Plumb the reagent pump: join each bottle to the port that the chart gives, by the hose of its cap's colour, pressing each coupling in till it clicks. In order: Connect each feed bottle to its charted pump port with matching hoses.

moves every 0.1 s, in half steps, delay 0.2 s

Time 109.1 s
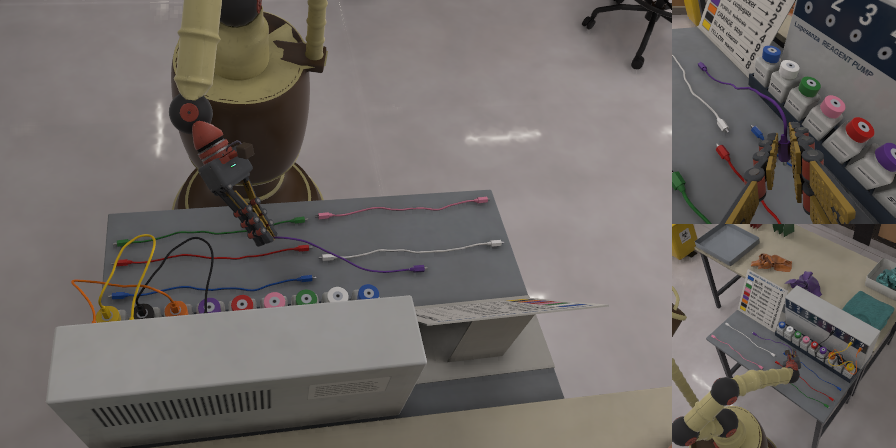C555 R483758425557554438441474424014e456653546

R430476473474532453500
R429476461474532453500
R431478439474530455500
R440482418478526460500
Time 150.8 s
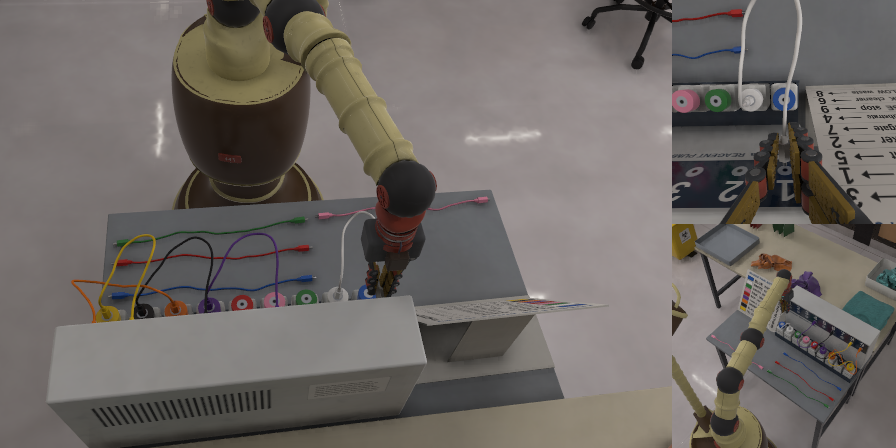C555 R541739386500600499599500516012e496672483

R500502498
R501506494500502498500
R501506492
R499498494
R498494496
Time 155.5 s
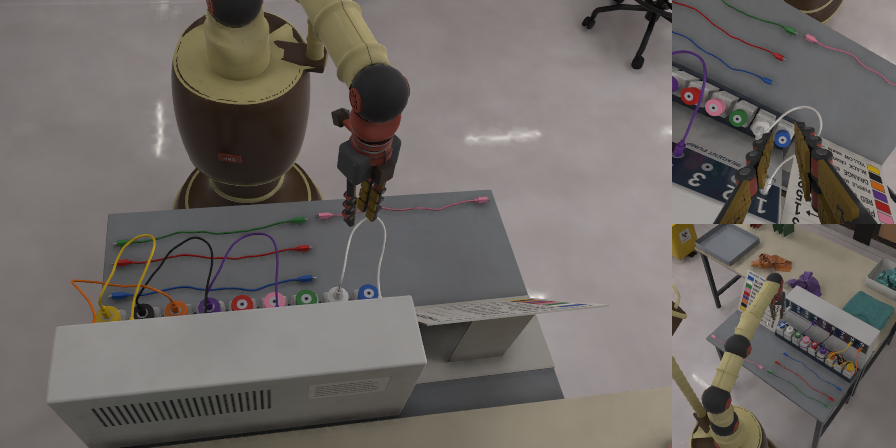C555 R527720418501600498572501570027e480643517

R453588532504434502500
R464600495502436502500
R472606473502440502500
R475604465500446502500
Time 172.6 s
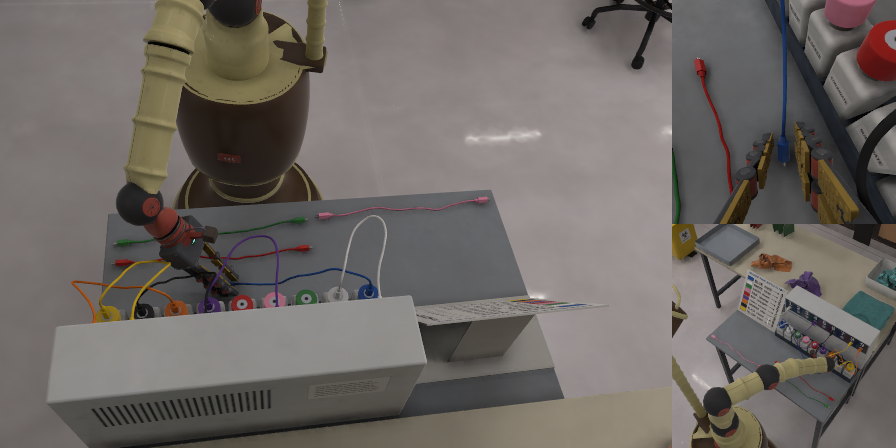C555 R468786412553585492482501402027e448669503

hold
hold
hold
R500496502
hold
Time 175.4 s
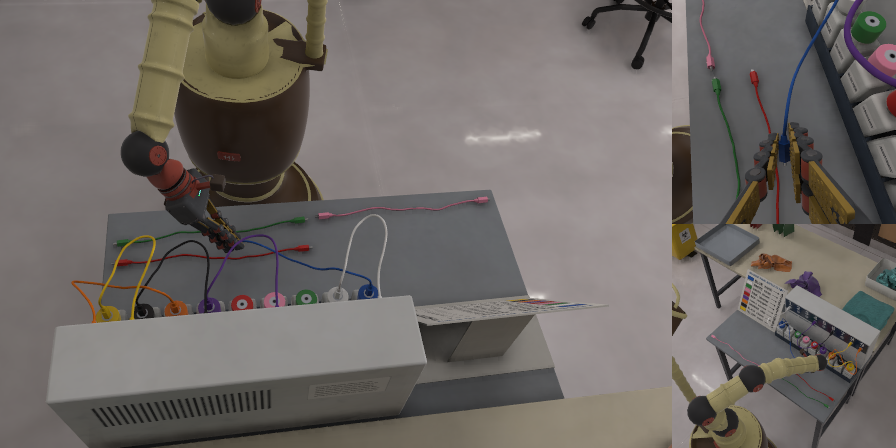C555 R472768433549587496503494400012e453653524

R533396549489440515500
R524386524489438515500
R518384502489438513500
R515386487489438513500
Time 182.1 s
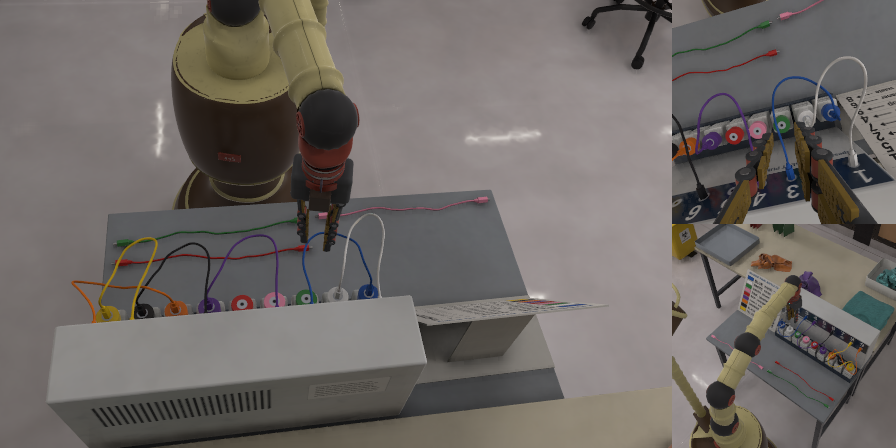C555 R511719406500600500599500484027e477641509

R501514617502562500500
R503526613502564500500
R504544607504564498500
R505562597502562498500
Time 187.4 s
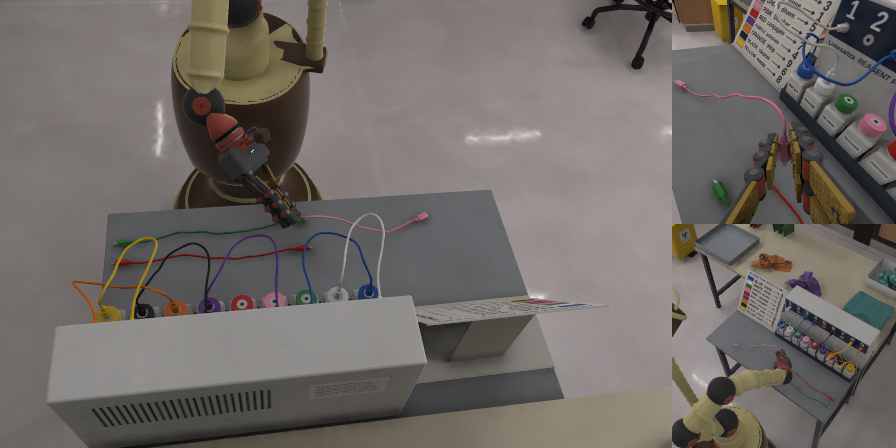C555 R496756433567546442444480420014e458651550

R466478434477532448500
R471480427479528450500
R475482421480526454500
R489486409485520466500
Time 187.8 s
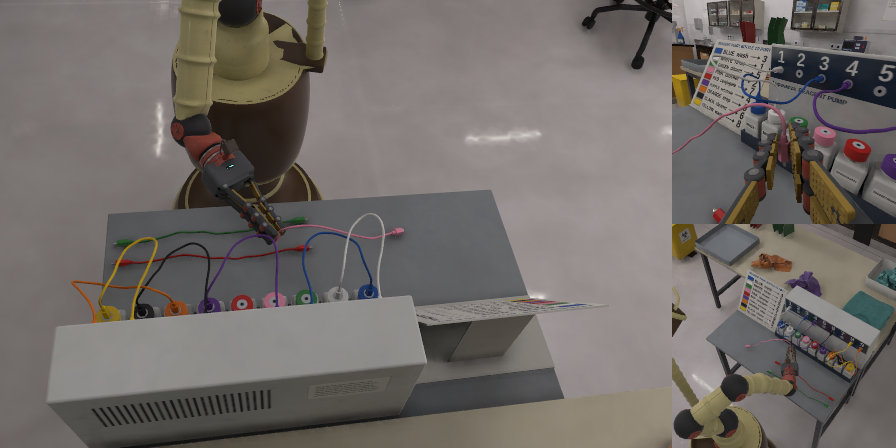C555 R489753420564515424425491435014e455658533

R504490394492512479500
R519494401497506490500
R532498423
R528496456
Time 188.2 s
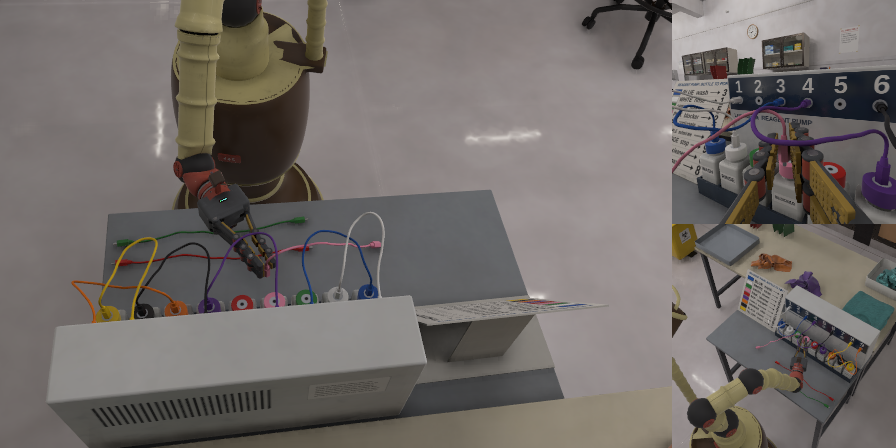C555 R489751396556498417417500444014e455667517

R515496485
hold
hold
hold
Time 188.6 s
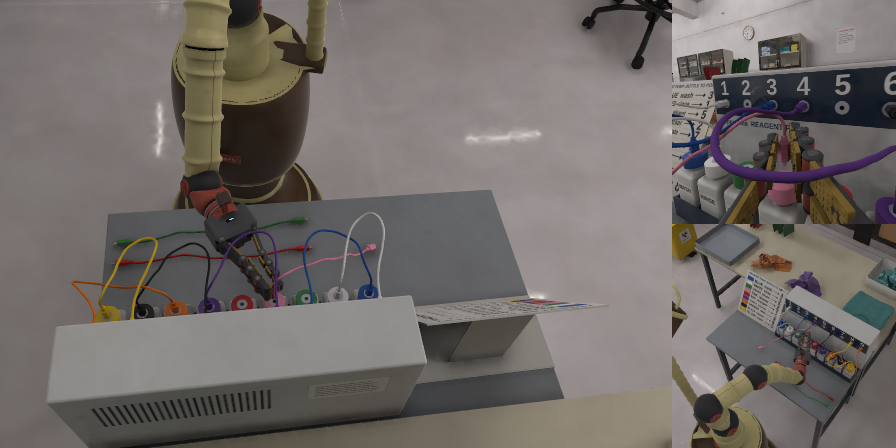C555 R491751392556498417417500444014e456669513

hold
R502496502
R502496502
R502496502
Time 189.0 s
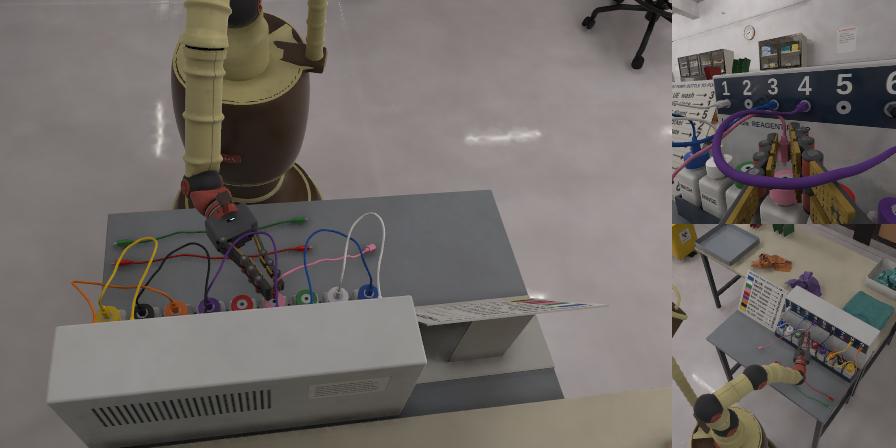C555 R492751392556498417417500444014e456669513

hold
hold
hold
R498498504
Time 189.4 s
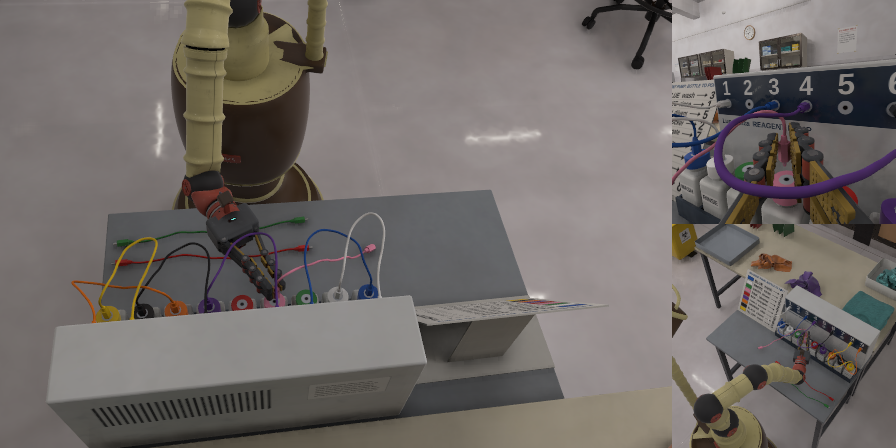C555 R492751392556499417417500444014e456669513

R498508504500500502500
R497518506500500504500
R498516504
R498508502
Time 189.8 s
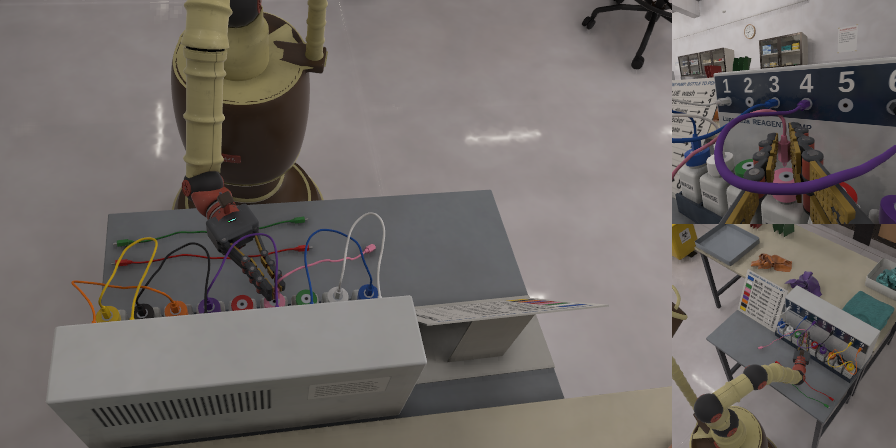C555 R492755392556500417417498444014e456670512

R498506502
R498506504
R498506504
R500508504502500500500
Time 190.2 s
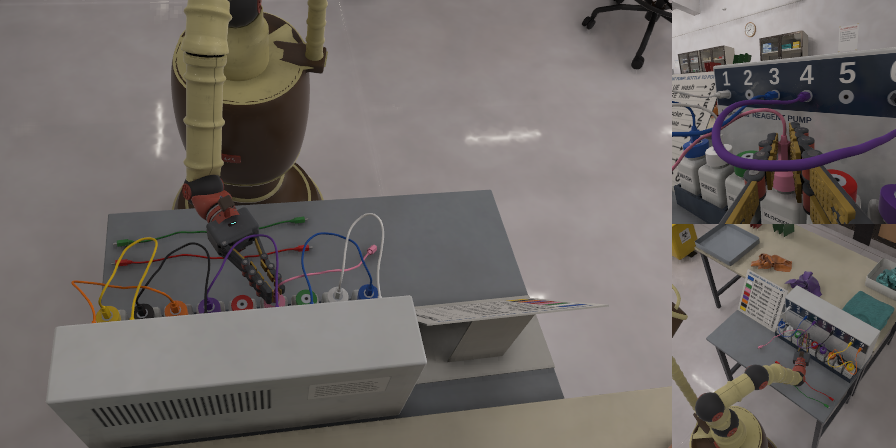C555 R492756392556499417417498444014e456671511

Re499476446
hold
Re496480455
hold
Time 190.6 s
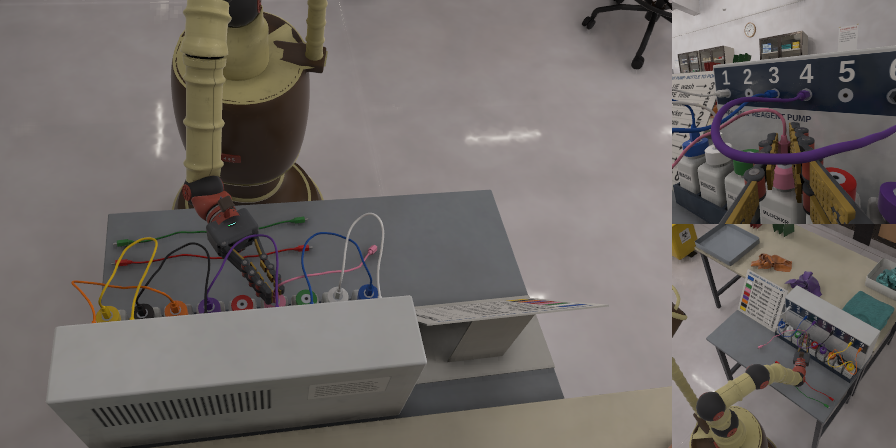C555 R492756392556499417417498444014e456671509

hold
R499510506
R499514506
R499518506
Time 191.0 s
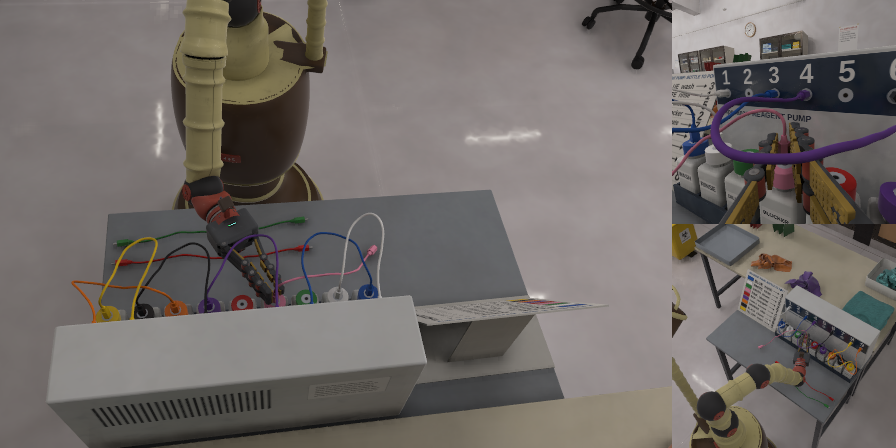C555 R492757392556499417417498444014e456671509

R499518506
R499520506
R499524506
hold
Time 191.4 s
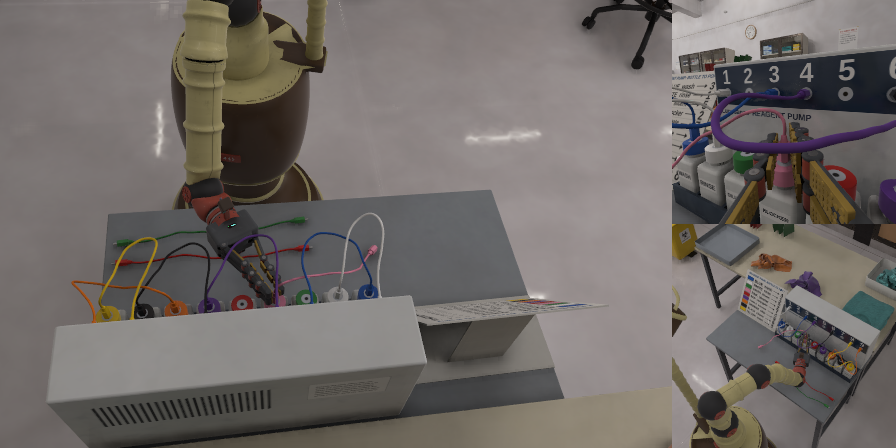C555 R492758392556498417417498444014e456672508

Re499488466
Re497488468
hold
hold
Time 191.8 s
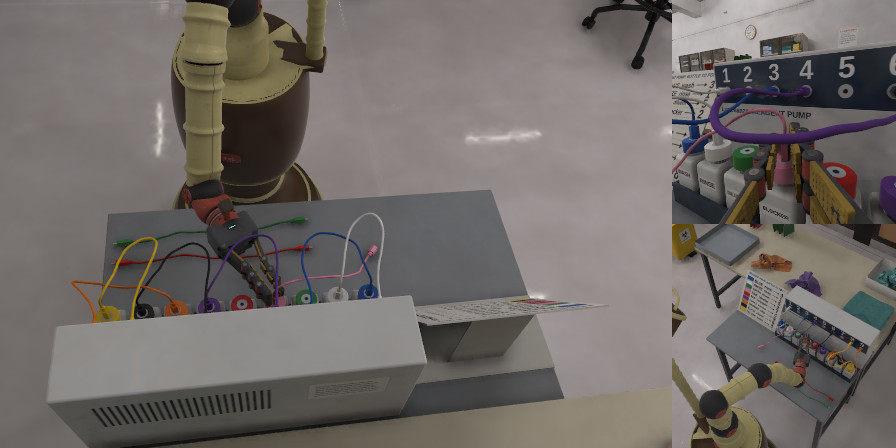C555 R492758392556498417417498444014e456671505

Re501502488
hold
R501512506
R502502504
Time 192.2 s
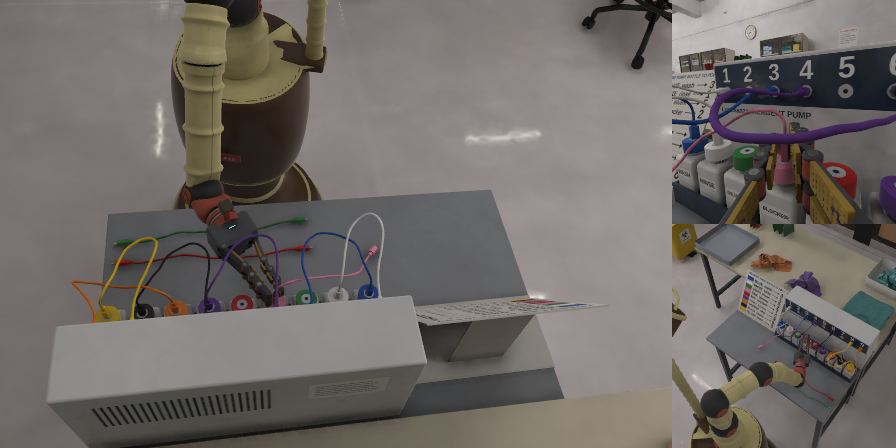C555 R492758392556498418417498444014e456671505

R502498504504500502513
hold
hold
hold
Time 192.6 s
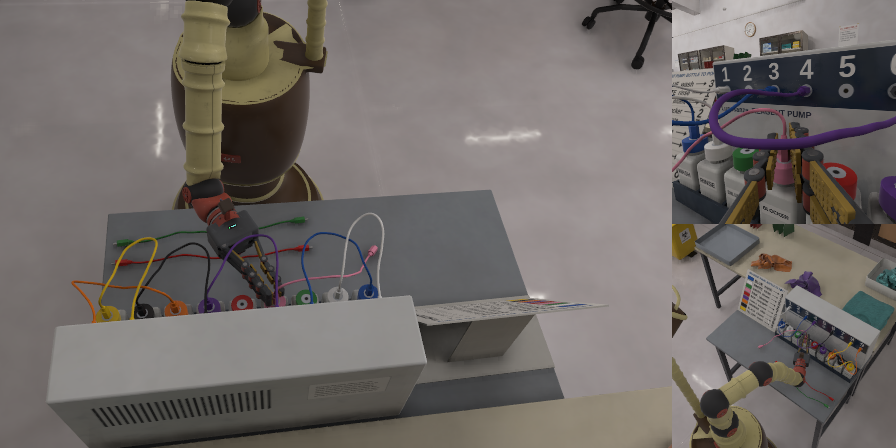C555 R492758392556500417417498444016e456670506

hold
hold
R488494517
R474492542
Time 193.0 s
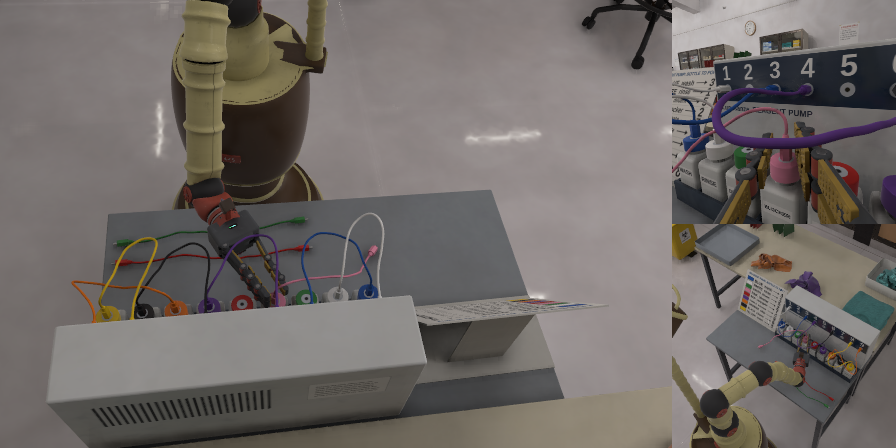C555 R492758393556500417417498444027e456669506

R463488573498496502500
R460482599495490506500
R470478604489474515500
R491478594479452528500
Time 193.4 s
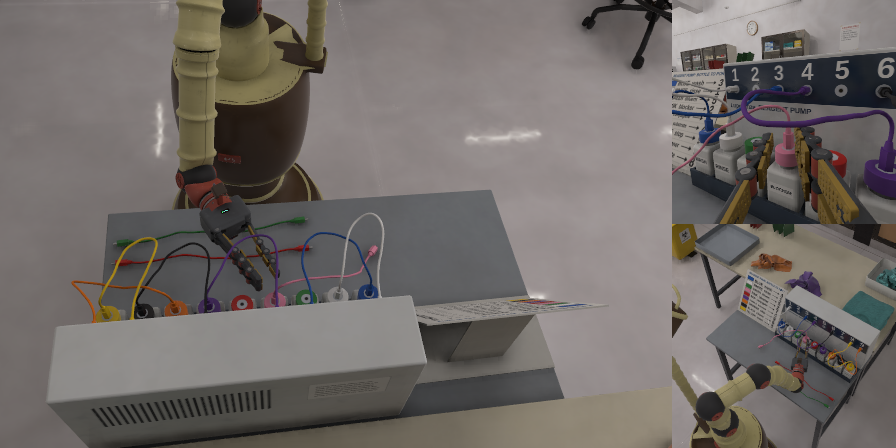C555 R485756410560500420420494440027e452664514

R509480577470436535500
R518480566467430535500
R525480559463430533500
R529480553461430530500
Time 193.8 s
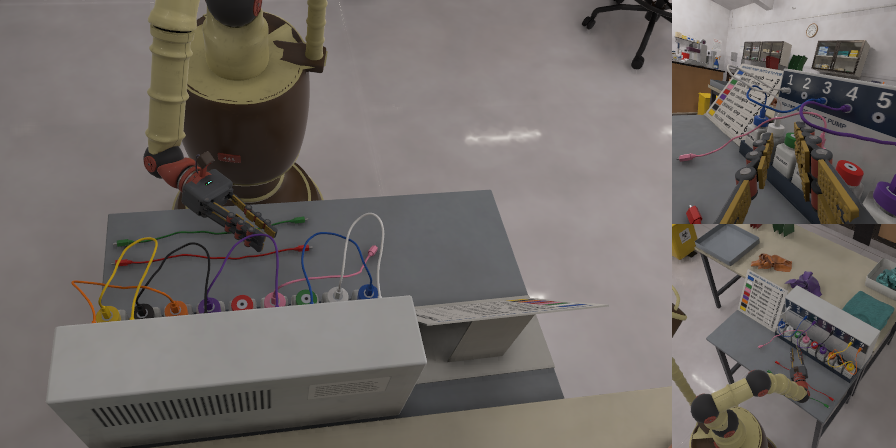C555 R487752424586504448452467418027e445662516

R534480547459430528500
R534480541458430524500
R537482536456430522500
R537486534456430520500
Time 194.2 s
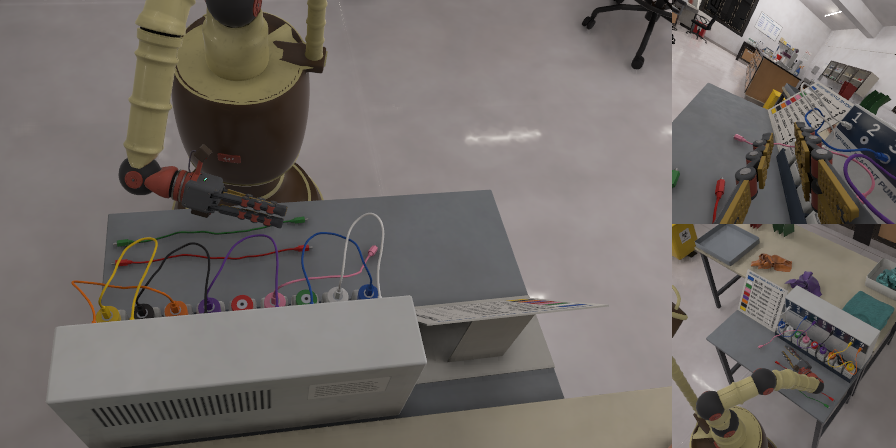C555 R494748435599516499510435425027e445663510

R537488532456428516500
R537490532456428514500
R538492528455428512500
R538494526457428510500
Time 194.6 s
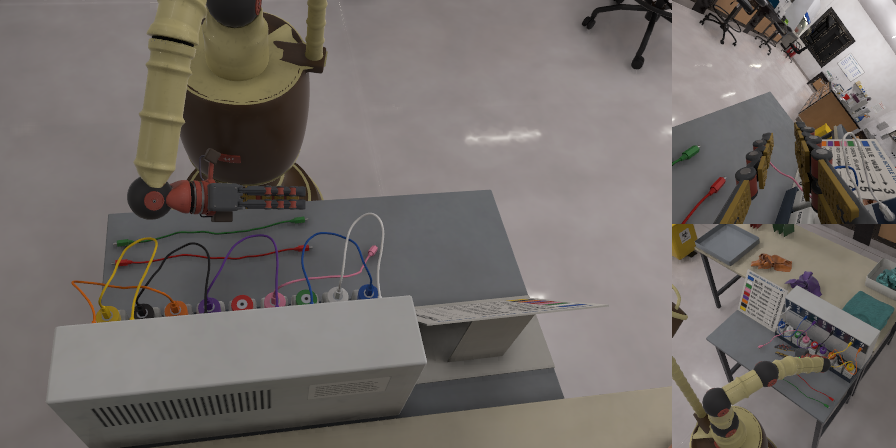C555 R503747441585534540548420465027e451664502

R538496524457430510500
R538498522457430508500
R536500520459428508500
R536504518461428508500
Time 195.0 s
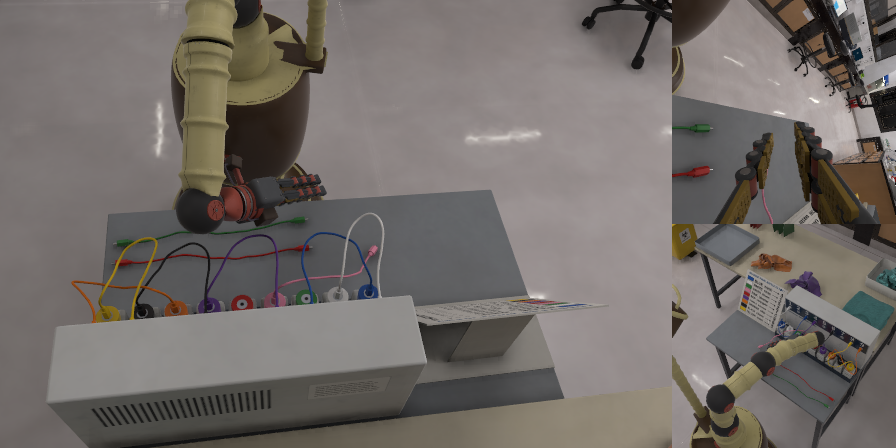C555 R510747445559553561558420514027e463663498

R539504514461428508500
R541506514461428508500
R541508512461430508500
R543510510461430508500
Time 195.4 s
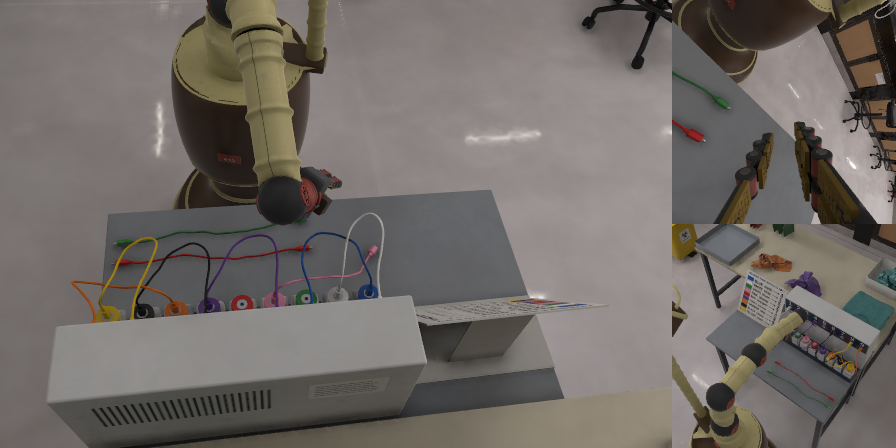C555 R519749448519574564540435564027e477662500

R544512506459428508500
R546516504459428510500
R548518505459430510500
R552520503459430510500
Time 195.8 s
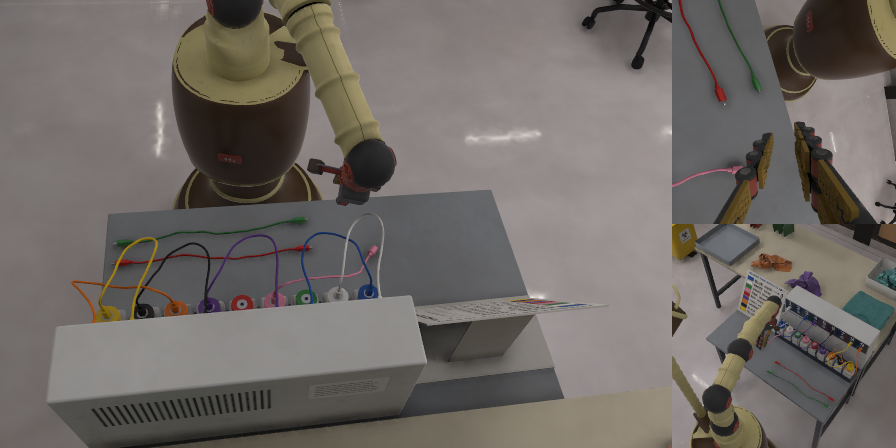C555 R528752450484590540501460591027e489658510

R554522501459430510500
R560526500457432512500
R566536498457434510500
R575550497459438510500
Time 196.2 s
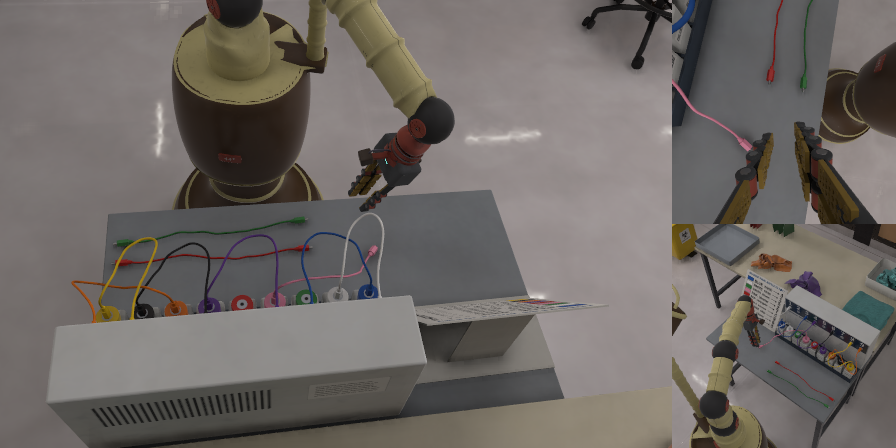C555 R543759449465593492449488585027e496657523

R565562492467454507500
R543566488484478500500
R517552488
R501524494
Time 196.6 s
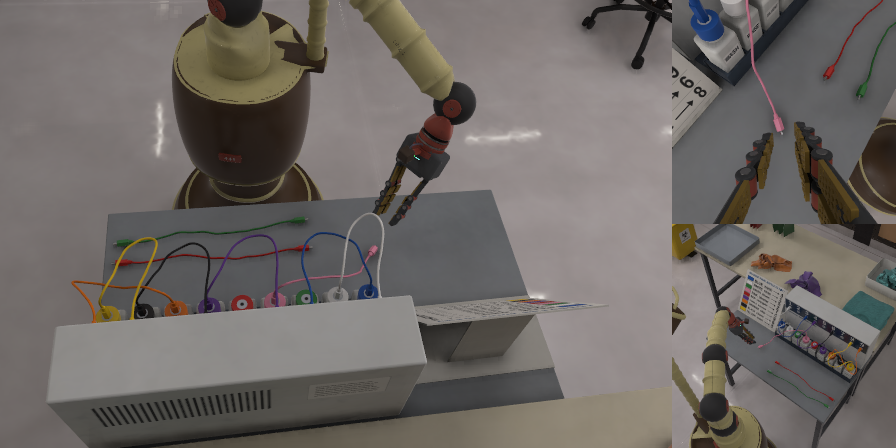C555 R554770447466588466428499569027e502663528

R496504502
hold
hold
hold
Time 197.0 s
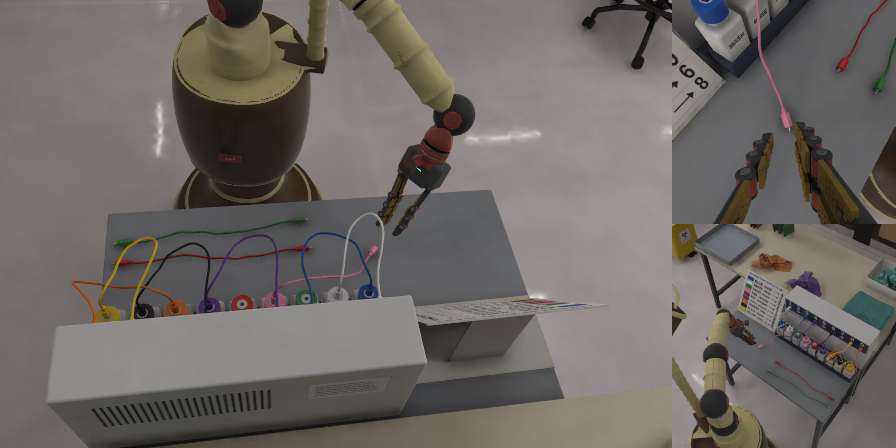C555 R555774446467588466428500569027e503664528

hold
R496496502
R494496501
hold
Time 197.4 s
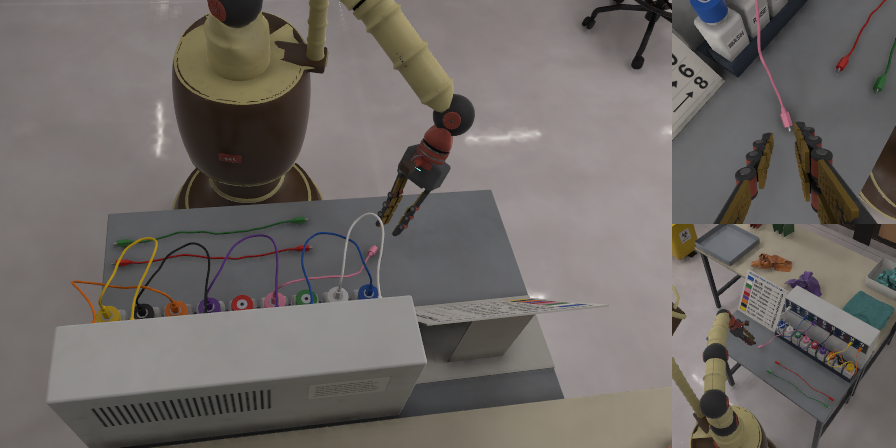C555 R554774446467588466428500569027e503664527

hold
R500496502
R496498500500498500500
R483508486509486495500e486504495
R470520475517472490500e467498485
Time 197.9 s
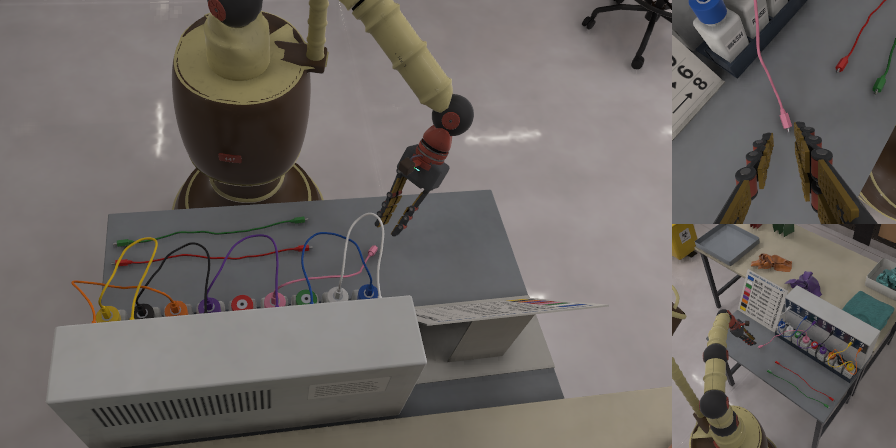C555 R554774446467588466427500569027e503664527

R463528468519466486500e466498481
R467532471519466486500
R474536477513478491500
R484532482
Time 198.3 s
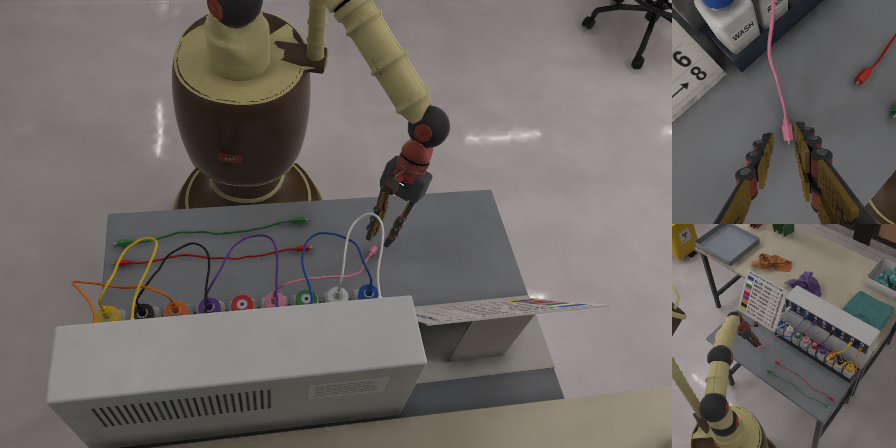C555 R547782439484595474413499549027e495663524

R489526489
R490518495500500500473
R494506497
hold
